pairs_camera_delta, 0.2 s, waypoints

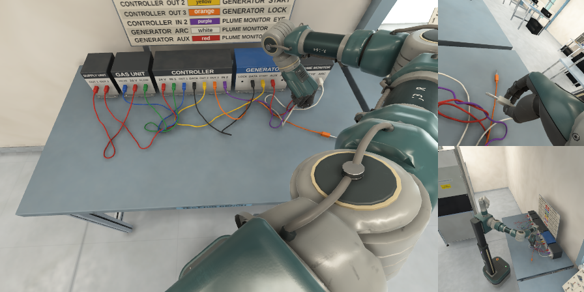R 268 -151 679, 12 45 89, 70 59 -40, 7, tips 15 35 124, 23 58 126, 6 56 125, -10 43 56, -22 41 51. Base. Head -37 60. Camera 1439, 0 -49 -87

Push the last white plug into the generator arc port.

position x=-2 y=-20 z=+11 rotation rx=+0.4 ry=-8.1 rz=-14.4 grip=-7 thumb thumb_x=+2 thumb_y=+17 thumb_z=-6 index index_x=-2 index_y=-9 index_z=-3 middle middle_x=+0 middle_y=-8 middle_z=-4 ring ring_x=+0 ring_y=+0 ring_z=+0 little little_x=+0 little_y=+0 little_z=+0 | base forward=+0 left=+0 turn_left=+0.0 | head pan=+0.1 tilt=+0.0
